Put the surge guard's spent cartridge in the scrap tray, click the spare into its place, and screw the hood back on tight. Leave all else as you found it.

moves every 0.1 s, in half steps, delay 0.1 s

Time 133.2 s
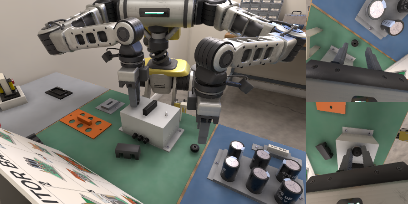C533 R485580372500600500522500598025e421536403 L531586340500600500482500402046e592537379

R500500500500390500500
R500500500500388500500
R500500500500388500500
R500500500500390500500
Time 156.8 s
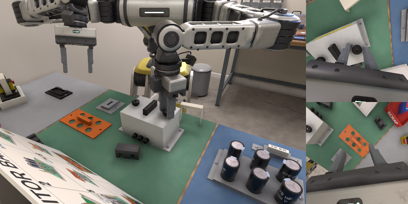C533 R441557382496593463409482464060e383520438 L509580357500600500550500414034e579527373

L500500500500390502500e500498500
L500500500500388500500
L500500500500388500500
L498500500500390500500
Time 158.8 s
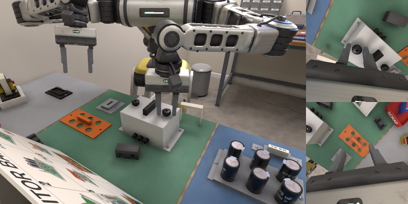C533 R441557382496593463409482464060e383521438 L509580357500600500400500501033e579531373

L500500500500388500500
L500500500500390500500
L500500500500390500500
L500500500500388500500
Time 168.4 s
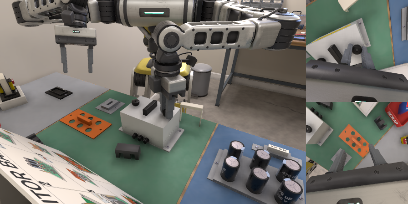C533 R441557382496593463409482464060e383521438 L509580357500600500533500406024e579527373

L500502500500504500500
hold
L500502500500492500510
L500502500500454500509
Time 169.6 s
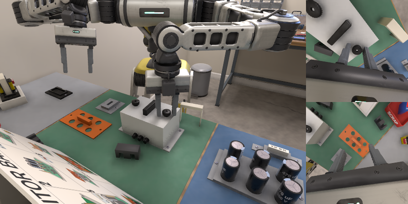C533 R441557382496593463409482464060e383521438 L509581357500600499599500514033e579528373

L500500500500394502500
L500500500500394500500
L500500500500394500500
L500500500500394500500
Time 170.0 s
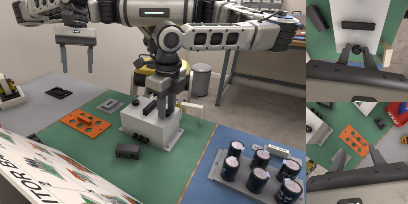C533 R441557382496593463409482464060e383521438 L509581357500600500559500581033e579529373

L500500500500394500500
L500500500500394500500
L500500500500394500500
L500500500500394500500
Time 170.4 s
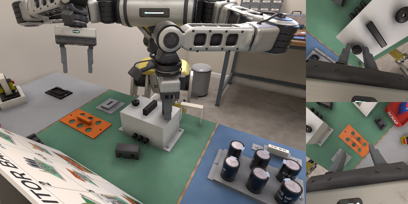C533 R441557382496593463409482464060e383521438 L509580357500600500483500599033e579530373

L500500500500394500500
L500500500500394500500
L500500500500408500467
L500500500500484500500
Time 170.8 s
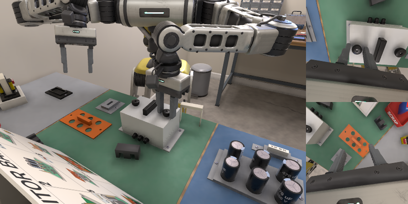C533 R441557382496593463409482464060e383521438 L509580357500600500418500558028e579531373

L500500500500564500500
L500500500500602500500
L500500500500610500500
L500500500500610500500
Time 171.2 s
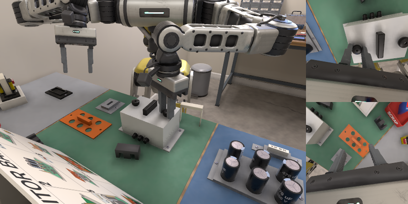C533 R441557382496593463409482464060e383521438 L509580357500600500451500587025e579531373

L500500500500610500500e504488500
L500500500500610500500
L500500500500610500500
L500500500500610500500
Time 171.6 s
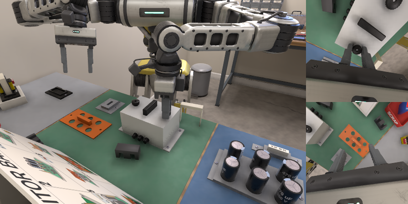C533 R441557382496593463409482464060e383520438 L509581357500600500531500595025e579529373

L500500500500610500500
L500500500500610500500
L500500500500610500500
L500500500500610500500
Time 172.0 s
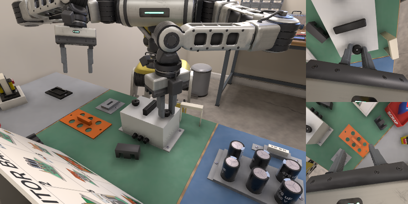C533 R441557382496593463409482464060e383521438 L509581357500600500591500541025e579529373

L500500500500610500500
L500500500500610500500
L500500500500612500500
L500500500500612500500
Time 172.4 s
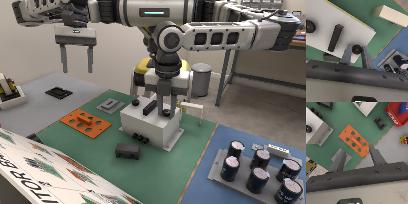C533 R441557382496593463409482464060e383521438 L509581357500600500593500462024e579528373

L500500500500606500500
L502500502500570500500
hold
L500500500
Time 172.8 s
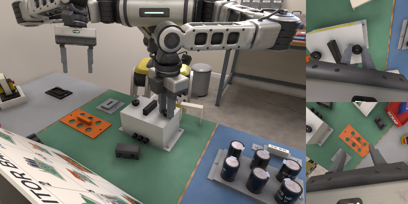C533 R441557382496593463409482464060e383521438 L509581357499600500556500417025e580528373

L500500500
L500500500500506498500
L500500500500514498500
L500500500500522500500
L500500500498518500500
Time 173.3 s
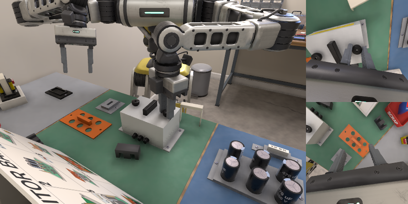C533 R441557382496593463409482464060e383521438 L509581357500600500552500415025e579528373

hold
hold
L500500500500502500518
hold
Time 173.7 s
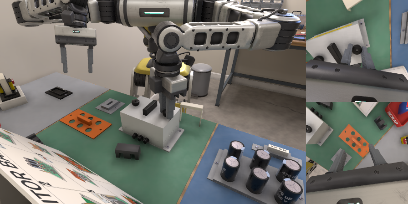C533 R441557382496593463409482464060e383521438 L509581357500600500546500411024e579528373

hold
hold
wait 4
L500496500
L500480500500496500500
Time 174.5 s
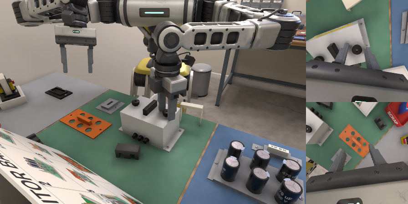C533 R441557382496593463409482464060e383521438 L509581357500600500545500411042e579528373

L500460500498488500500
L504448498492464502500
Re500502500 L510444494488438505518e516466503
L520448489486424509500
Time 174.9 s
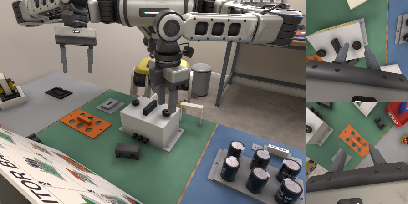C533 R441557382496593463409482464060e383521438 L509573357500600497556498417042e580524373

L529456487484422511500
L541468484485422513500
L551476480487422515500
L559484477489424517500
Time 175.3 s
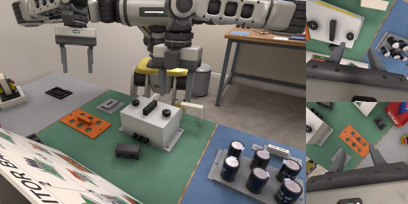C533 R441557382496593463409482464060e383521438 L516563354497599485592497462060e587519376

L563486477487424519500
L565488477487424521500
L565488479489424525500
L563488479489426527500
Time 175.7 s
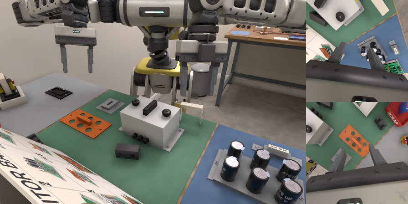C533 R441557382496593463409482464060e383521438 L529560349496596473598510519060e600520383

L559488479489432525500
L545490482491448520500
L532492489495464516500
L516496493496480508500
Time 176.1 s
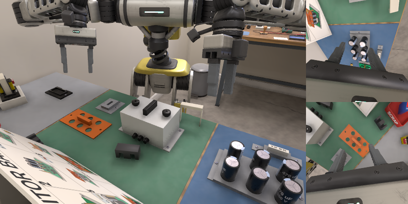C533 R441557382496593463409482464060e383521438 L541558345494593463574529561060e611521391

hold
L500500500
hold
hold
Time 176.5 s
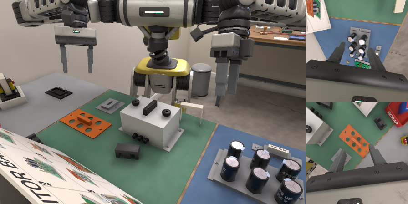C533 R441557382496593463409482464060e383521438 L544557344494592461567533566060e612521393

hold
hold
hold
hold
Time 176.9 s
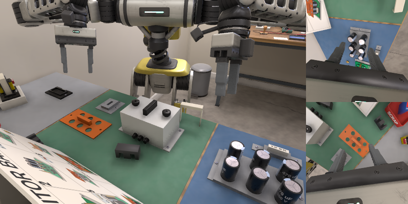C533 R441557382496593463409482464060e383521438 L544557344494592461567533566060e612521392

hold
hold
hold
hold
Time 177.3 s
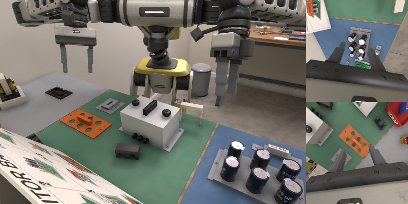C533 R441557382496593463409482464060e383521438 L544557344494592461567533566060e612521393

done
